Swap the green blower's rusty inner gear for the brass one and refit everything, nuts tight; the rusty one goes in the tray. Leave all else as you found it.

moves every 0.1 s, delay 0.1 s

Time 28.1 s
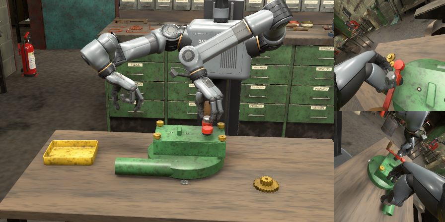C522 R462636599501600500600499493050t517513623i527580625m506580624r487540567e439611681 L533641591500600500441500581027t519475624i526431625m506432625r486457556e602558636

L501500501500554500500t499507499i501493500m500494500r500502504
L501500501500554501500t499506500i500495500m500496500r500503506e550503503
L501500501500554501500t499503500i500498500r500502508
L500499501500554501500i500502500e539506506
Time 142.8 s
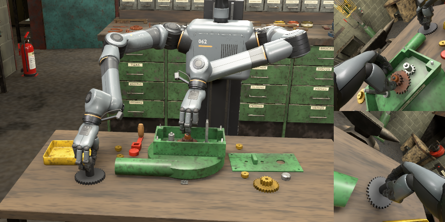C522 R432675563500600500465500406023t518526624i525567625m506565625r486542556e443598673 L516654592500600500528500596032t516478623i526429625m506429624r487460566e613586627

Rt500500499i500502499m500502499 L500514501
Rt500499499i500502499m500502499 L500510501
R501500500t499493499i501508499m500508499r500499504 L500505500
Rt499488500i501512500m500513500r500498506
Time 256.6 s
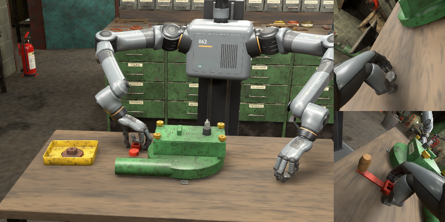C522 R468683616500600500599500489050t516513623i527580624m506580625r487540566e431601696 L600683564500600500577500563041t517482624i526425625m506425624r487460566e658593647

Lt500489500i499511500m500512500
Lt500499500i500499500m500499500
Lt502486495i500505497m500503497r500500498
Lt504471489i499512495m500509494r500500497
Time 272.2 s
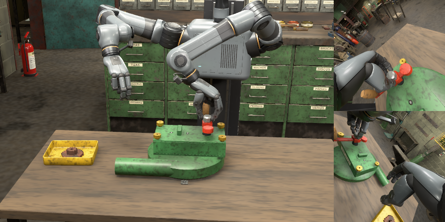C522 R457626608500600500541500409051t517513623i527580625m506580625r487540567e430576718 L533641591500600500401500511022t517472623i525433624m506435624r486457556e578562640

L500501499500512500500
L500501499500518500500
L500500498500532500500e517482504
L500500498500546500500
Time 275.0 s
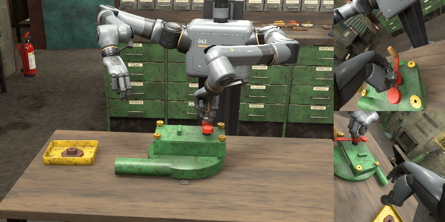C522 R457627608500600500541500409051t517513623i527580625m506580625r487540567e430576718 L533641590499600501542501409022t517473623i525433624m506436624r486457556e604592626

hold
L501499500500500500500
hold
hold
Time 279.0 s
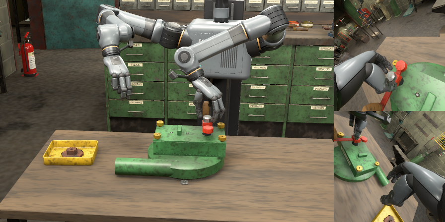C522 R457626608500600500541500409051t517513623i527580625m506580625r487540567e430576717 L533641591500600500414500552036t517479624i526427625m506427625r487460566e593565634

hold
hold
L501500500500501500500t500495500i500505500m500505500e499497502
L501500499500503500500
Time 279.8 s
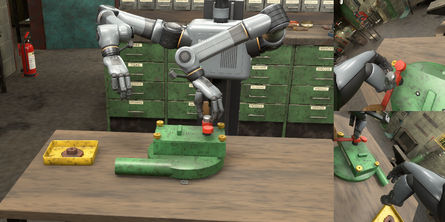C522 R457626608500600500541500409051t517513623i527580625m506580625r487540567e430576717 L533641590500600500420501560026t517475624i525432625m506433625r487460566e594564634

L501500500500532500500t501487497i500505499m500505498r500500497
L501500500500546500500m500505498e539490501
L502499500500551500500t501487497i500506499m500507498r500500497
L502499500500553500500t501485496i499507498m500507498r500500497e548497503
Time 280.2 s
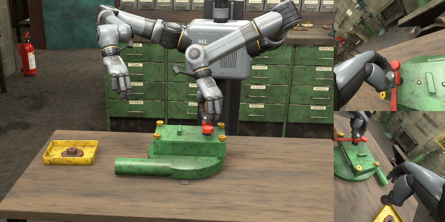C522 R457626608500600500541500409051t517513623i527580625m506580625r487540567e430576718 L533641591501600500468501595024t518473623i525433625m506433624r487460563e609561635

L501500500501554500500t501483495i499508497m500508497
L501500500501554500500t500482495i499508498r500500497e546506506
L502500500500552501500m500508497
L502499500500550501500r500499497e529505507
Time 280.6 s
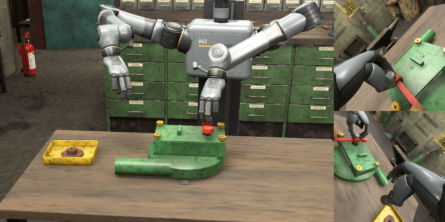C522 R457626608500600500541500409051t517513623i527580625m506580625r487540567e430576717 L533641591501600499546500589023t518472623i525433624m506433624r487459560e628563637

L502500499500544501500e514496507
L501500498500537501500
L501499498500533500500t500484495i499509497r500499499
L501500498500533500500e507522492
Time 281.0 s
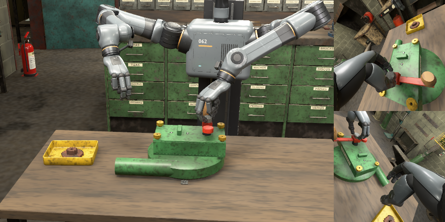C522 R457626608500600500541500409051t517513623i527580625m506580625r487540567e430576718 L533641591501600499588500547023t517472623i525433624m506433624r487458558e631562639

L501500498501534500500
L501499498501535500500
L501499498501540500500
L500499498501546500500
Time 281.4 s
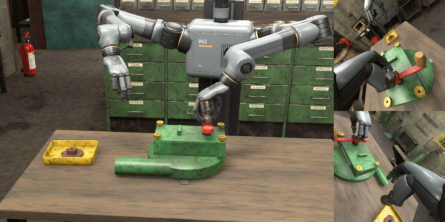C522 R457626608500600500541500409051t517513623i527580625m506580625r487540567e430576718 L534641591501600499600499494023t517472623i525433624m506433624r487458557e632577633

L500499498501550500500e465528483
L500499498501553500500
L500499498501553500500e446517489
L499499499501553500500
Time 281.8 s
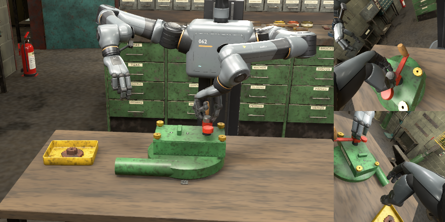C522 R457626608500600500541500409051t517513623i527580625m506580625r487540567e430576717 L534642590500600500568500426023t517472623i525432624m506433624r487458557e614587627

L499499499500554500500
L499499499500554499500e435505506
L499499500500542499500
L499499501500520499500
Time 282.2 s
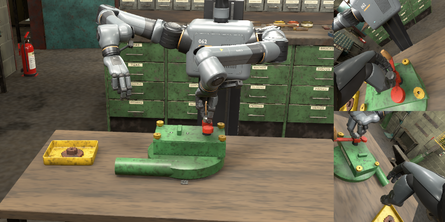C522 R457626608500600500541500409051t517513623i527580625m506580625r487540567e430576717 L534642590499600500501500400023t517472623i525432624m506433624r487458557e591590628

hold
hold
hold
hold
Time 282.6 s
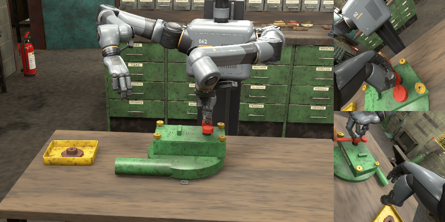C522 R457626608500600500541500409051t517513623i527580625m506580625r487540567e430576717 L534642590500600500496500400023t517472623i525433624m506433624r487458557e589590628

hold
L499498501
L498498501
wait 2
L500500501
hold
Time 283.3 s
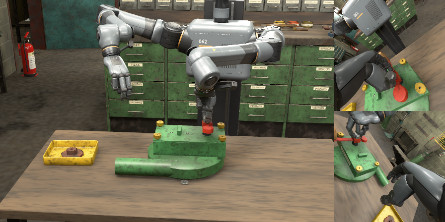C522 R457626608500600500541500409051t517513623i527580625m506580625r487540567e430576717 L534642590500600500496500400023t517472623i525433624m506433624r487458557e589590628

hold
hold
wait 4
L499499500500497500500t500488497i500506499m500506498
L499498500500494500500t500497500i500502500m500502500
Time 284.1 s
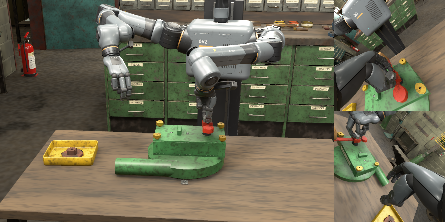C522 R457626608500600500541500409051t517513623i527580625m506580625r487540567e430576717 L534642590500600500497500400023t517472623i525433624m506433624r487458557e590590628

L499498500500488500500t500501500i500499500m500499500
L499499500500480500500t500501500i500499500m500499500
L500499500500466500500t500501500i500498500m500498500e537496494
L501500500500453500500t500502500i500498500m500497500
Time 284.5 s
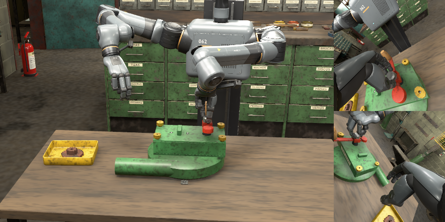C522 R457626608500600500541500409051t517513623i527580625m506580625r487540567e430576718 L533641590500600500521500402027t517475623i526431624m506432624r487458557e599590626

L502500500500448501500t500503500i500497500m500496500
L502499501500447501500e560488506
L501499501500447501500t500502500r500501502
L500500501500447501500t500502500r500501505e546475515
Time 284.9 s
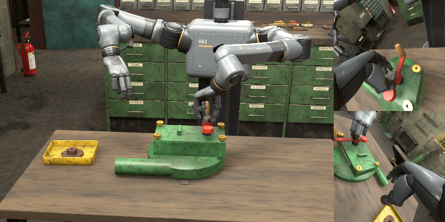C522 R457626608500600500541500409051t517513623i527580625m506580625r487540567e430576717 L534641590501600500584499445034t516478623i526428624m506428624r487458557e623585629

L500500501500450501500r500502506
L501500501500454500500m500499500r500501506
L501500501499459500500r500501505e509460517
L500500501499464501500r500500503
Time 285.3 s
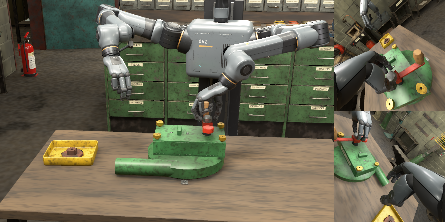C522 R457626608500600500541500409051t517513623i527580625m506580625r487540567e430576717 L534641590502600500599498515035t516479623i526427624m506427624r487460564e633571636

L499499501499467501500
L500500501500467501500e491476509
L500500500500466501500
L499500500500464500500
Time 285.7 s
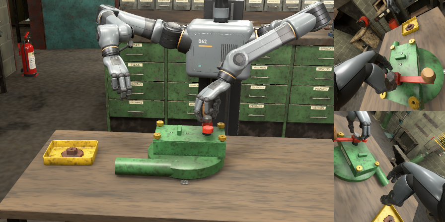C522 R457626608500600500541500409051t517513623i527580625m506580625r487540567e430576717 L533641591501600500579500561036t516479623i526427624m506427624r487460566e630560639

L499500500500460500500e485497497
L499500500500454500500
L499500500500449500500e464492495
L499499499499447500500
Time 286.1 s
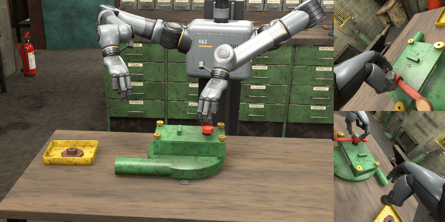C522 R457626608500600500541500409051t517513623i527580625m506580625r487540567e430576717 L533641591501600500527500596036t516479623i526427624m506427624r487460566e620558638

L499499500499446500500e451496497
L499500500500446500500
L499500500501447500500e451506499
L499501501501447499500
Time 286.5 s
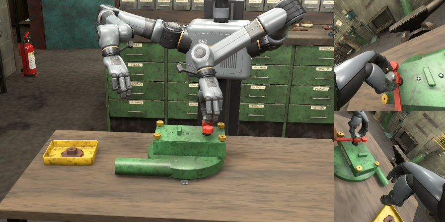C522 R457626608500600500541500409051t517513623i527580625m506580625r487540567e430576717 L533641590500600499449501586036t516479623i526427624m506427624r487460566e600559636

L499500501501457499500
L499501502501478500500
L500500501
L501500501500499500500
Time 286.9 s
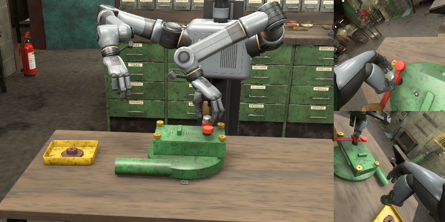C522 R457627608500600500541500409051t517513623i527580625m506580625r487540567e430576718 L532641591500600500415500552036t516479623i526427624m506427624r487460566e591562636

L501500501
hold
hold
hold
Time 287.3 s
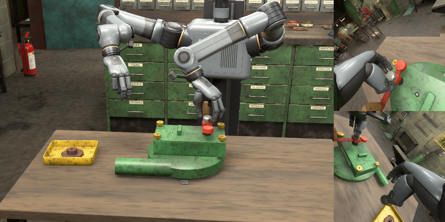C522 R457626608500600500541500409051t517513623i527580625m506580625r487540567e430576717 L533641591500600500414500552036t516479623i526427624m506427624r487460566e591562636

L501500499
L501501499
hold
L500500500
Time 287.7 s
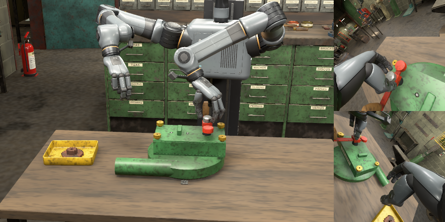C522 R457626608500600500541500409051t517513623i527580625m506580625r487540567e430576717 L533641590500600500414500552036t516479623i526427624m506427624r487460566e591562636

hold
Lt500498500i500502500m500502500
L500500500500501500500t500495500i500504500m500505500
L500500500500503500500i500504500
L500500500500504500500t500496500i500504500m500505500
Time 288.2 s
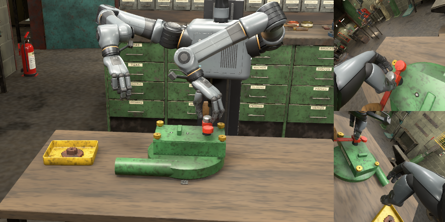C522 R457626608500600500541500409051t517513623i527580625m506580625r487540567e430576717 L533641590500600500416500554029t516475623i526431624m506431625r487460566e591562636

L501499500500505500500t500499500i500504500m500505500
L501500500500509500500t501497500i500501500m500501500
L500500500500515500500t501489497i500503499m500504498r500500498
L500500500500530500500t501481495i500507498m500506497r500500497e522489502
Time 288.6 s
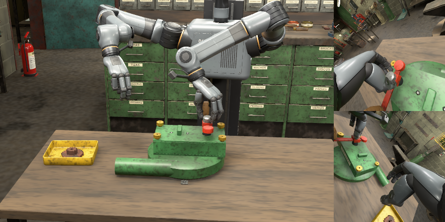C522 R457626608500600500541500409051t517513623i527580625m506580625r487540567e430576717 L533641590500600500424500565026t517475624i525432625m506432625r487460566e594561635

L501500500500544500500t501481495i499508498m500508497
L502499500500551500500t501481495i499509498m500509497r500500497
L502499500500553500500r500500497e549496503
L502500500500554501500
